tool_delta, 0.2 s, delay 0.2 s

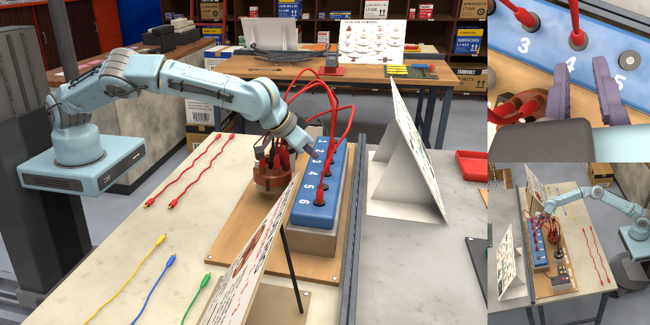R 148 397 895, 65 74 16, 25 -2 -97, 22. Base. Camera 575, -1 43 90, 100 3 0

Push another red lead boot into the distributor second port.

R495487398485482520500 B500500500
